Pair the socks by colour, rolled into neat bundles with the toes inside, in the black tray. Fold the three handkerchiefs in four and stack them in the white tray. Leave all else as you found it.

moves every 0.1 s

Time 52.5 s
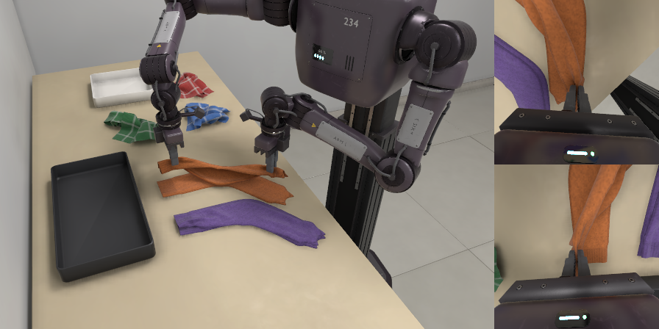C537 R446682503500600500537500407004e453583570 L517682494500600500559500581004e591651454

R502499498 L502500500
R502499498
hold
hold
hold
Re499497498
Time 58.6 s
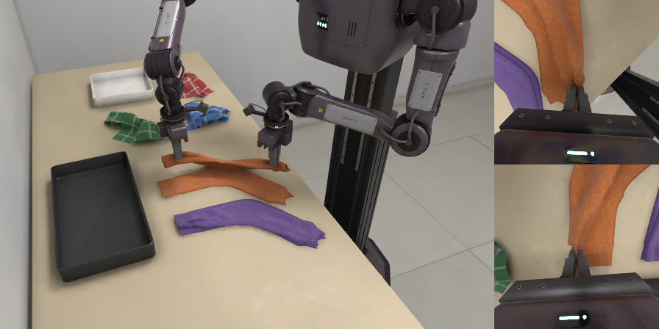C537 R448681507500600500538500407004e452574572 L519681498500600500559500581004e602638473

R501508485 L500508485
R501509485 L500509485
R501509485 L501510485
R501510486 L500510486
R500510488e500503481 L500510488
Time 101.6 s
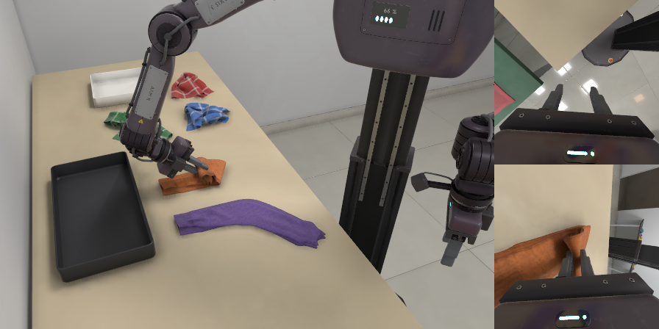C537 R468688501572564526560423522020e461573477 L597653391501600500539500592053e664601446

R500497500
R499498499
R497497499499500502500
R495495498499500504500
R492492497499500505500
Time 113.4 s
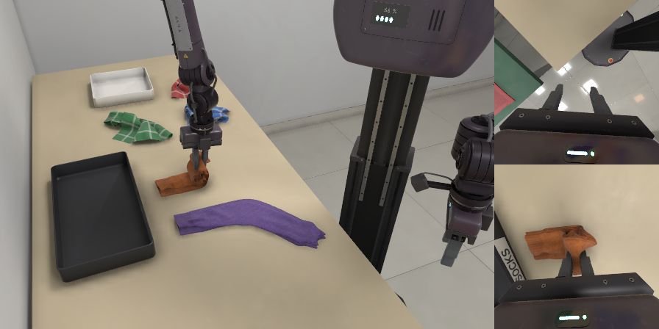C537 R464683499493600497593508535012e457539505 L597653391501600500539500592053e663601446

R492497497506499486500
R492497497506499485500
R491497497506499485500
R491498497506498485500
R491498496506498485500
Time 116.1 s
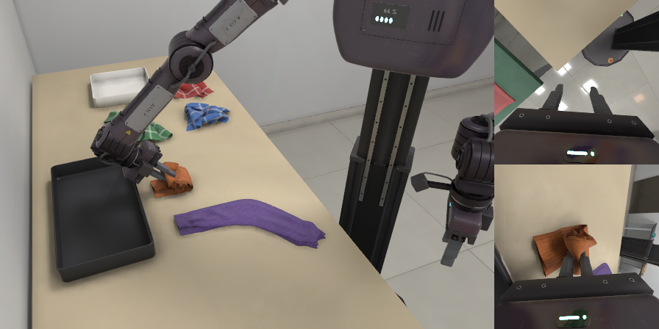C537 R445687492565571526566430527011e469585470 L597653391501600500539500592053e664601446

R502498501
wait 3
R502499500
hold
hold
R500499501498501505500e491488501
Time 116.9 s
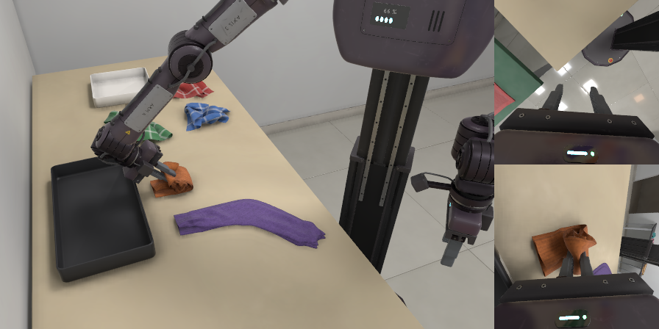C537 R445687492565571526566430527011e469585470 L597653391501600500539500592053e664601446

R500499502496501510510e478471508
R500496500497499508504
R501495498499499503519
R501496499500500501500
R501497500500500501500
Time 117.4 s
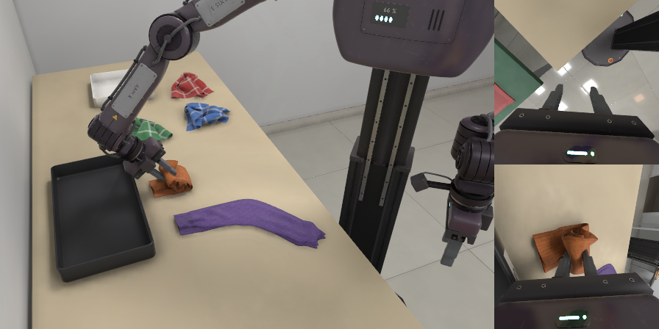C537 R445686492557579523573439530025e462575473 L597653391501600500539500592053e663601447

R500498500
R500498500499500501500
R501497500499500502500
R501496501
R500496501499500502500
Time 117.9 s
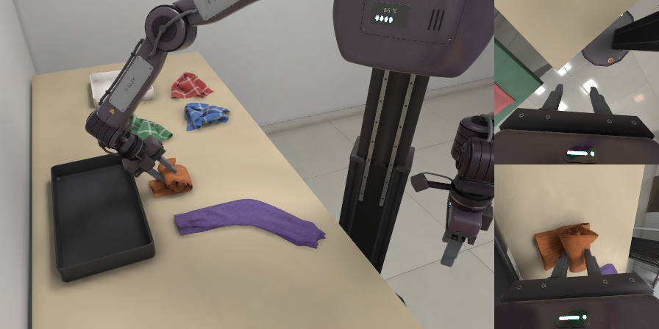C537 R444685491555581522575441530030e460572476 L597653391501600500539500592053e663601447

R498494499498500505500
R495491498498500507500
R494488498497500507500
R495487498497500506500
R497487498497500506515
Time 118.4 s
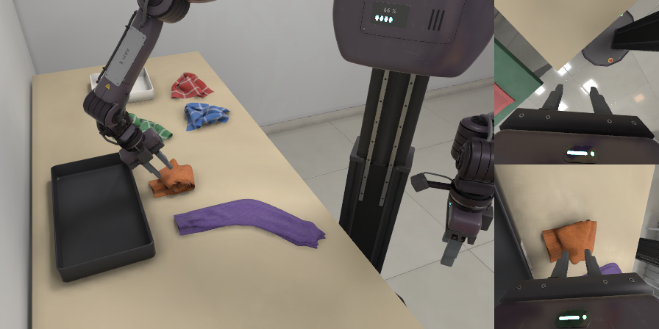C537 R441680490545587518581451533030e456559487 L597653391501600500539500592053e663601447

R499489499496500509500
R500490500495500513530
R502490501494500515500
R505490502494500515534
R509490502494500514500
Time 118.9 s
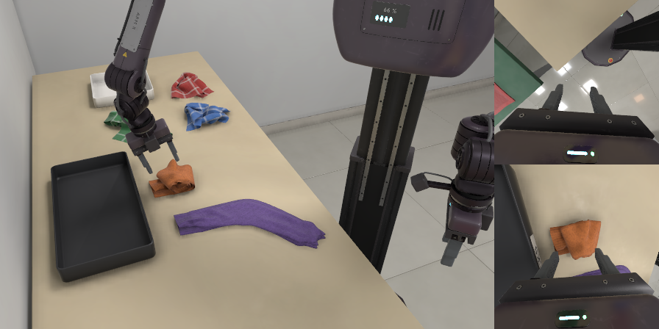C537 R441675491521597509590477537075e456541502 L597653391501600500539500592053e663601447

R511490503493500514520
R512490504493500515500
R514490506494500514500
R511493504496500509500
hold
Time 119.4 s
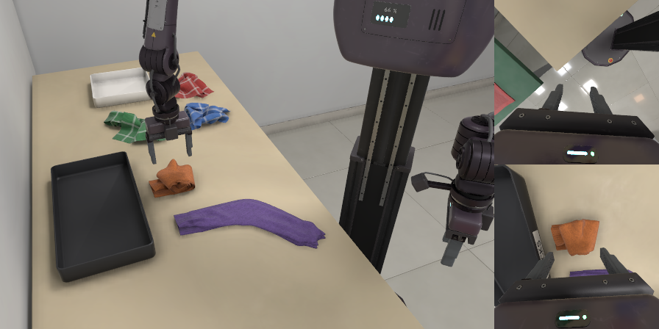C537 R447670492500600500593500538090e459527508 L597653391501600500539500592053e663601447

hold
R501500500500500500500
hold
hold
R506508502498500505508
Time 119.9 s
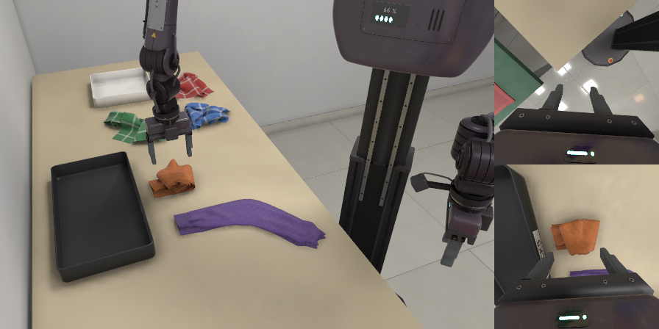C537 R447670492499600499593501538090e459527508 L597653391501600500539500592053e663601447

R509518503496500510516
R509520503495500512500
R505518502495500511500
R502517502497500507500
R501517501
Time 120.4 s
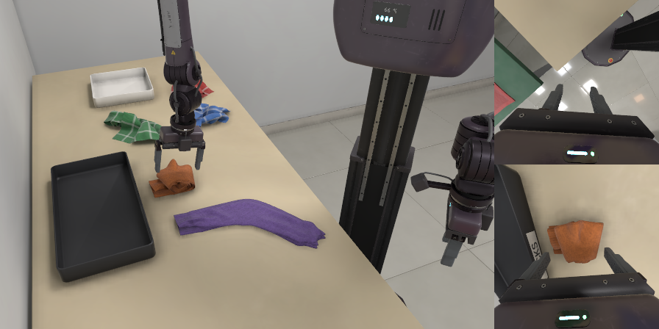C537 R449682493482598492591520537106e457537505 L597653391501600500539500592053e663601447

R501517500
R501516499
R501513500
R502512501500500500497
R502510501
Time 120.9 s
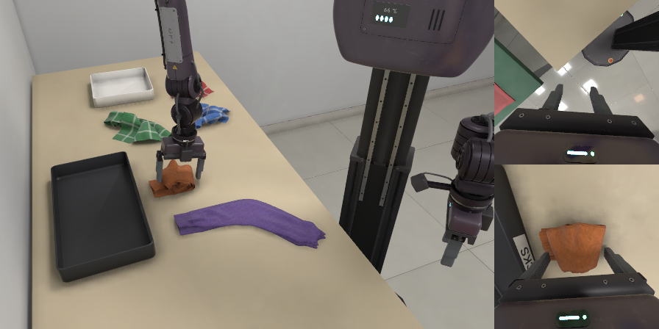C537 R450690493482598492591520537106e457545502 L597653391501600500539500592053e663601447

R501508501
R500503500499500502500
R500499500499500505497
R500498500498500505500
R500498500498500505497
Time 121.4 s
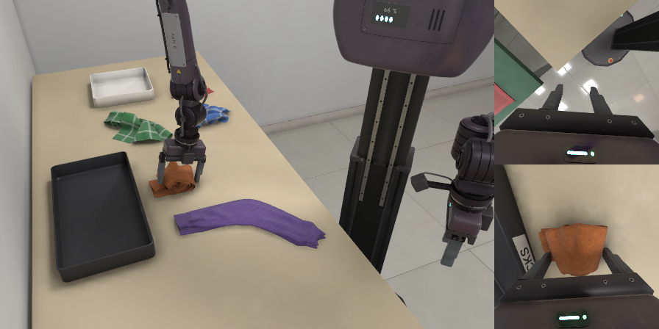C537 R449691493476597490589526536097e457548502 L597653391501600500539500592053e663601447

R499498500498500505500
R500498500498500505497
R499499500498500505500
R500499500498500505497
R500499500498500506500
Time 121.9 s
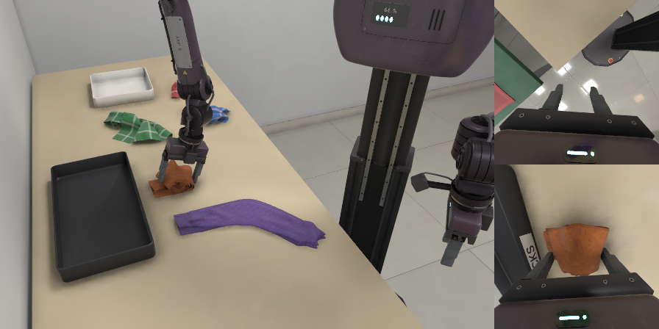C537 R448691493467593486587536535091e457550501 L597653391501600500539500592053e663601447

R499500500498500506497
R498502499498500505500
R498503499497500505497
R497504499497500506500
R495504498497500507497
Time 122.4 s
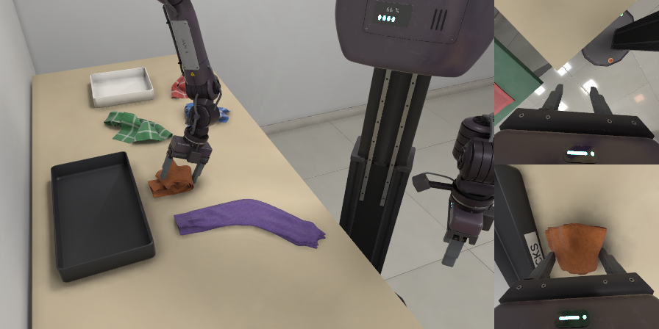C537 R449690493460590483583544534081e458553501 L598653391500600500539500592053e663601446

R494506498497500507500
R492507497497500507497
R492508497498500506500
R490508496498500505497
hold
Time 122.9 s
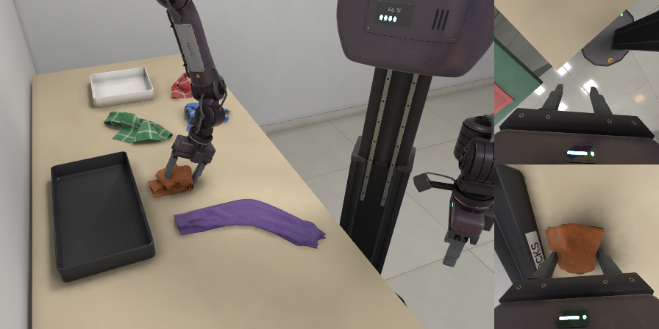C537 R450690493456588482582547533075e458556501 L598654391500600500539500592053e663601446

R489508496498500504497
hold
R488507495498500505497
hold
R487506495498500505497
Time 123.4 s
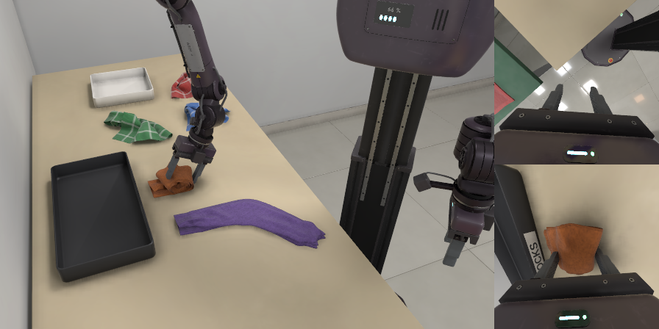C537 R451691494457588482582547533070e458556501 L598653391500600500539500592053e663601446

hold
R491506496498500504497
hold
R492505497499500504497
hold
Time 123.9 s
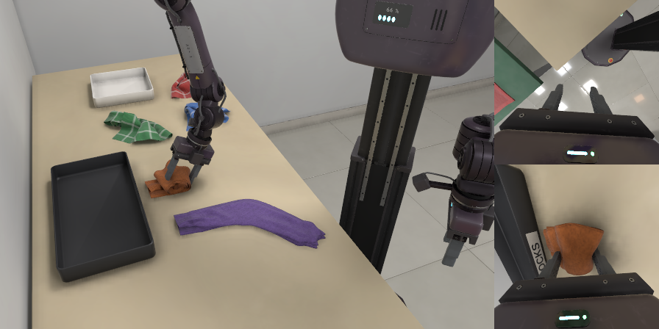C537 R449691493455588482581548533061e458556501 L598653391500600500539500592053e663601446

R493505497498500503497
hold
R495504498499500502497
hold
R496503498499500502497
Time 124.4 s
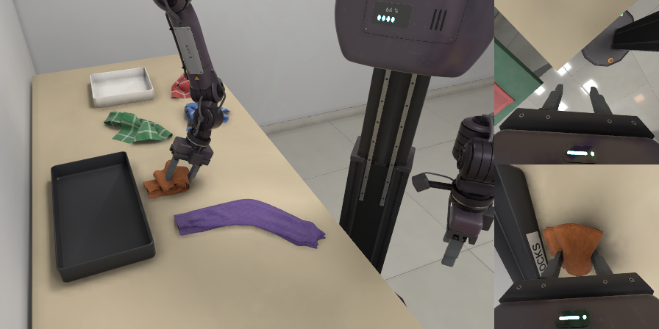C537 R448691493455587481581549533055e459557501 L598653391500600500539500592053e663601446

hold
R498503499500500502497
hold
R499502499499500501497
hold
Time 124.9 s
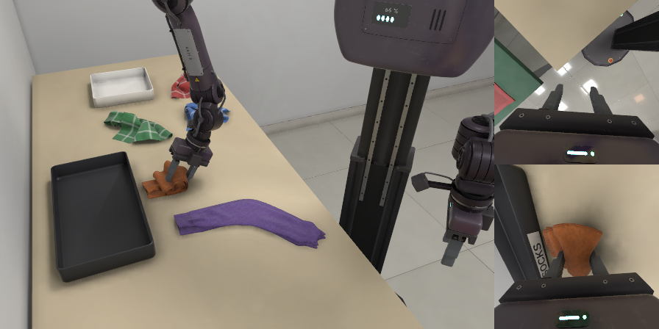C537 R447692492453586481580551532045e459558501 L597653391500600500539500592053e663601446

R500501500500500500497
hold
R500501500500500501497
hold
R501500500500500500497
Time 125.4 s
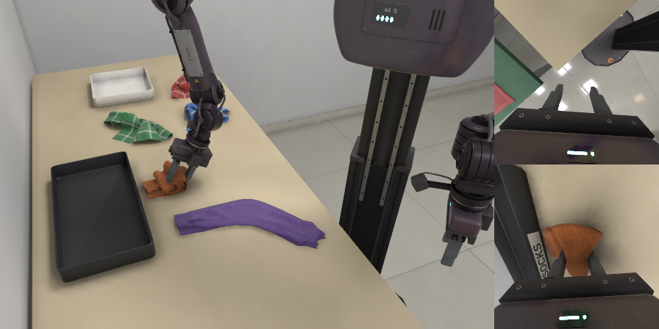C537 R447692492453586481580551532039e459558500 L597653391501600500539500592053e663601446

hold
R501499500500500500497
hold
R501499501500500500497
hold
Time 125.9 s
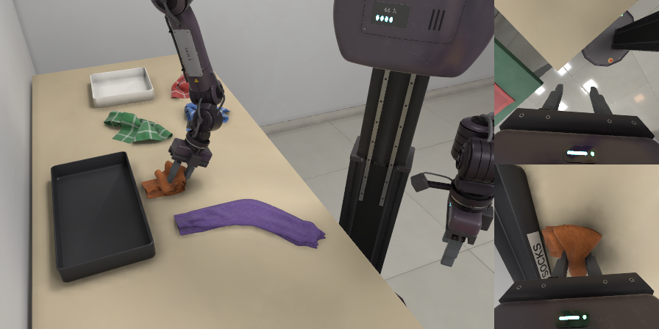C537 R447692492453586481580550532030e459558501 L597653391501600500539500592053e663601446

R501500501500500500497
hold
R501500500500500500497
hold
R501499500500500501497
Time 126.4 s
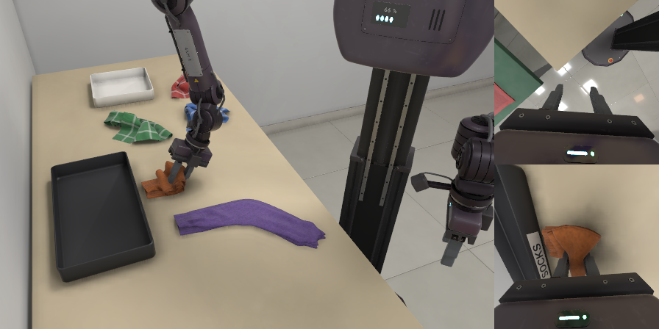C537 R447692492453586481580550532023e459558501 L597653391501600500539500592053e663601447

hold
R502500501500500500497
R501500500
R501500500500500500497
hold
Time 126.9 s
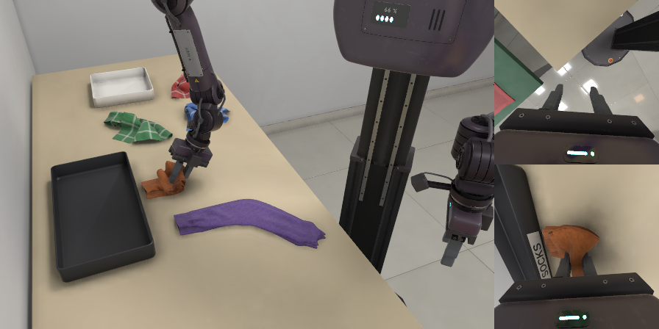C537 R447692492453586481580551532019e459558501 L597653391501600500539500592053e663601447

R501500500499500500497
hold
R501500501500500500497
hold
R501500500500500500497
hold
R501500500500500500497
hold
R501500500500500500497
hold
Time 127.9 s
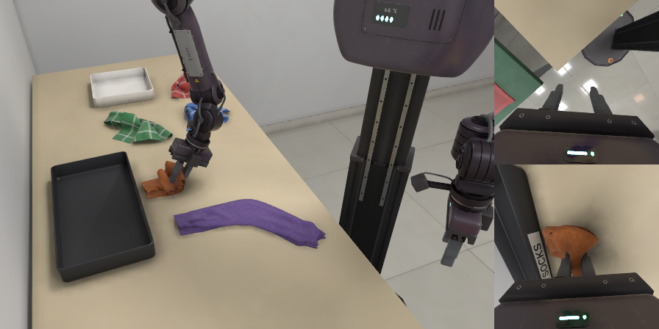C537 R447692492453586481580551532016e459558501 L597653391501600500539500592053e663601446

R501499500500500499500
R502492500501500496500
R502483500503500493497
R501479501503500492497
R501477500503499492497
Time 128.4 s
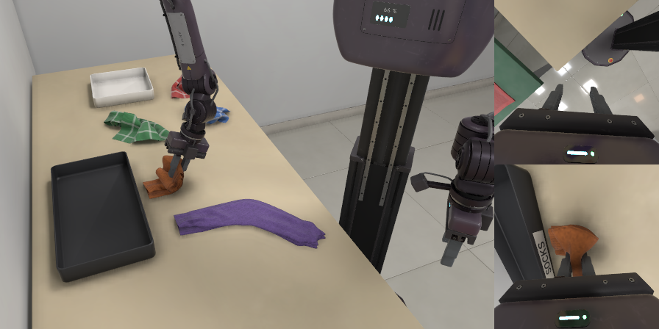C537 R447685492462591484584541534015e457548503 L597653391501600500539500592053e663601447

R501475499505494491500
R499473499505489491497
R498472499505487491500
R497472498506487491500
R496476498506486491500
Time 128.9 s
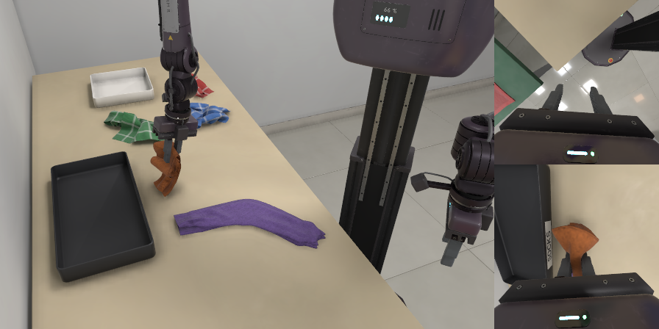C537 R446672491479597488581524553015e458528507 L597653391501600500539500592053e663601447

R494480498505486491500e507481508
R492484498504485494497
R489488497503484498500
R487491497503483499500
R484491496503483499500
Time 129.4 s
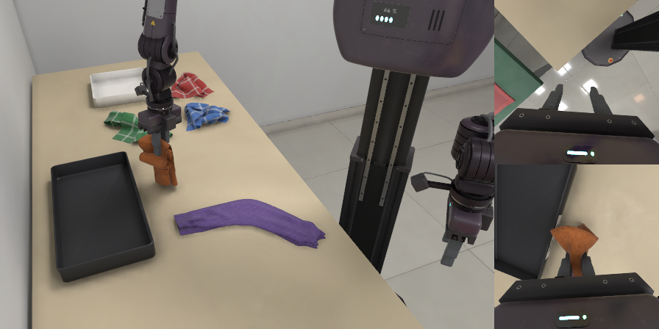C537 R440664490492599491563512576015e461521509 L597653391501600500539500592053e663601446

R482491496503483499500
R481492496503483499500
R480493496503484499500
R479494496503484499500
R479495495503483499497
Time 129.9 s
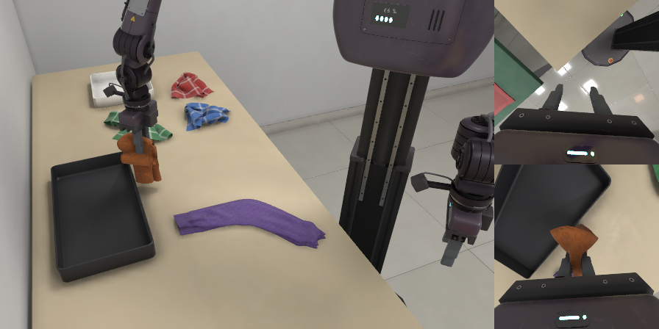C537 R429660487496600495536506593015e460522508 L597653391501600500539500592053e663601447

R479496495503483499500
R480497495503483499500
R481497495503483499500
R482499494503484499500
R483501493503484500500
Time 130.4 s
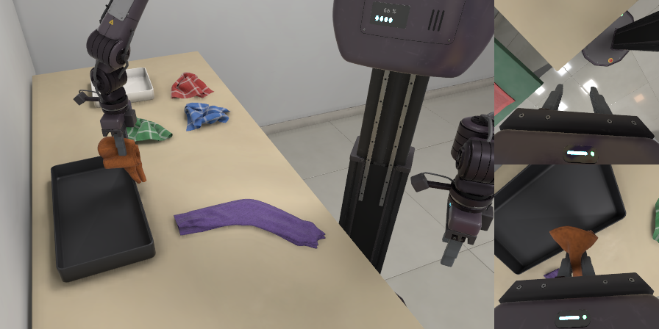C537 R416659483500600501502499600015e458528505 L597653391501600500539500592053e663601447

R483505493503484501500
R482507494503485501500
R483509494503485501500
R483510493503485501500
R483512492503485501500
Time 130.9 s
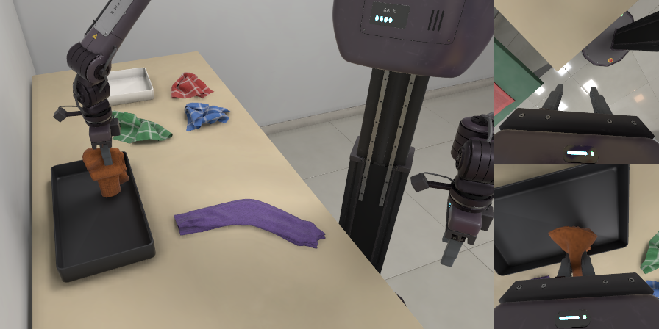C537 R407664480498600506476494597015e456540501 L597653391501600500539500592053e663601447

R485512493503485501500
R492507496502491501500
R498501499500497501500
hold
hold
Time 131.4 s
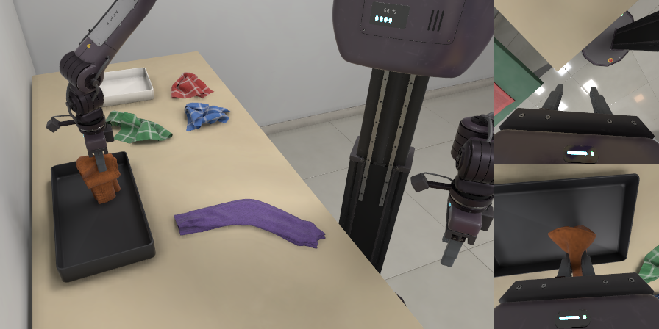C537 R402667478496600507463492592015e455547498 L597653391501600500539500592053e664601447

hold
hold
hold
hold
hold
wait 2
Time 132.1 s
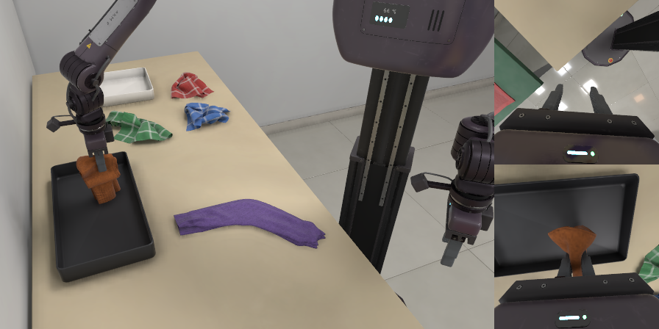C537 R402667478496600507463492592015e455547498 L597653391501600500539500592053e663601447

hold
R502500500499500499500
R505503496494500497500
R508505491489499495500
R508506492486499495500
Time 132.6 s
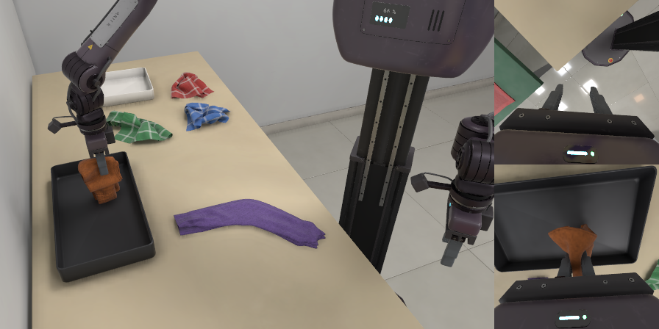C537 R404669475501600496462504593015e455547498 L597653391501600500539500592053e663601447

R508506493486500495500
R507506494486500494497
R506507495485500494500
R505507496485500494500
R503506497487500495500
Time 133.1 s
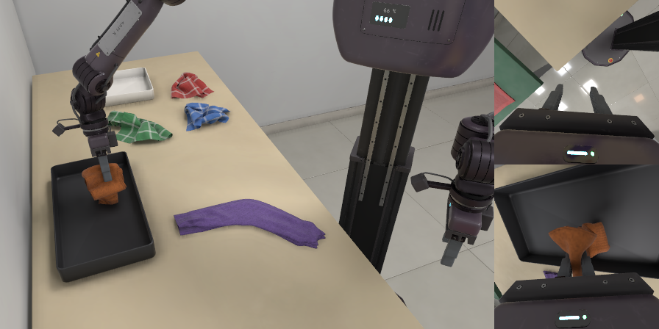C537 R406674472512594470465533588015e456552498 L597653391501600500539500592053e663601447

R502507500492500497500
R501509504496500499500
R499509507498500499500
R498509509498500500500
R497509509498500500500
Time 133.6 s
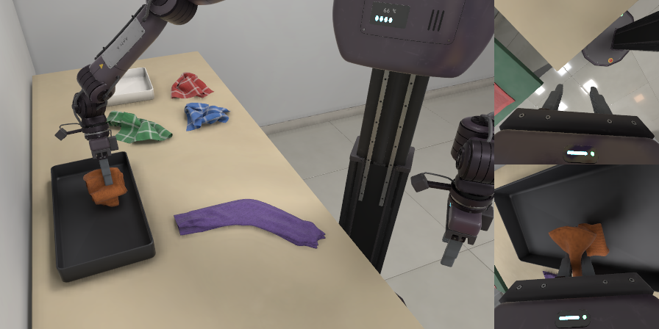C537 R406679474515592463466540585015e459562495 L597653391501600500539500592053e663601447

R498509511
R498508509501500501500
R499508508502500501500
R499508508503500502500
R499507507504500502500
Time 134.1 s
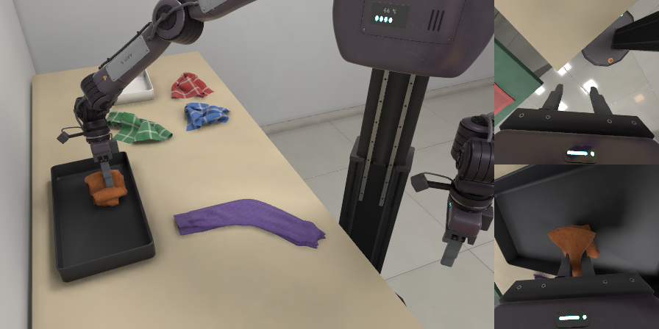C537 R403685480513593466465536586015e462572489 L597653391501600500539500592053e663601447

R499505506504500502500
R500503504504500502500
R501501502507500503500
R502499500511500505500
R503497498513500505500
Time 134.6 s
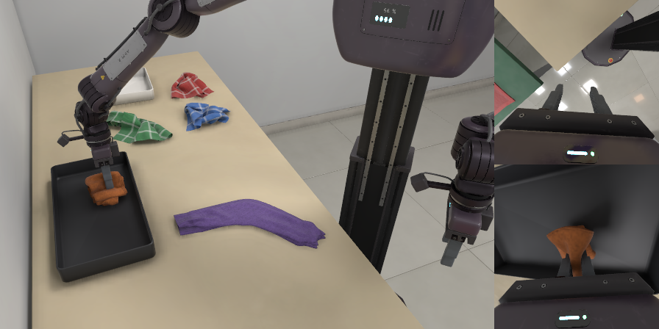C537 R403686481508598480464521591015e460568490 L597653391501600500539500592053e663601447

R504496495514500505500
R505497494514500505500
R504497494514500506500
R504498495513500506500
R504499496513500505500
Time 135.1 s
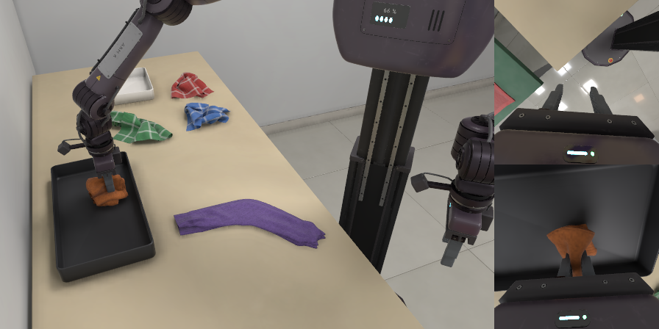C537 R405685478497600506463494593015e456560490 L597653391501600500539500592053e663601447

R503500496513500505500
R503500495513500505497
R504499495513500505500
R504499495513500505500
R503500495514500505500
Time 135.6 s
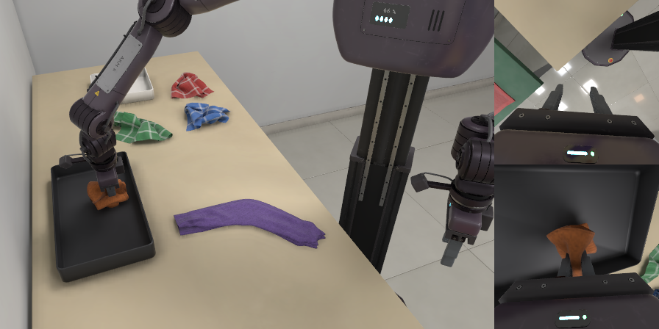C537 R406686475488595530465468588014e457564482 L597653391501600500539500592053e664601447

R503500496514500506500
R504500495514500506500
R504500496514500506500
R503501496514500506500
R502501495513499506500
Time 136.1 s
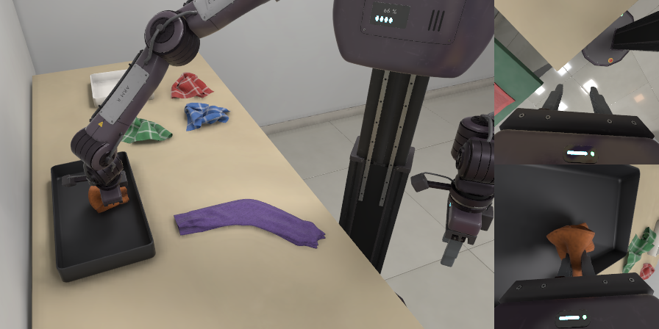C537 R406687472478582554470442576014e462574466 L597653391501600500539500592053e664601447

R499500491510499505500
R501500496508500503500e531526462
R506502500506499502500e520515482
R507503505506499502500e506506500
R503498502506500503500e499502506
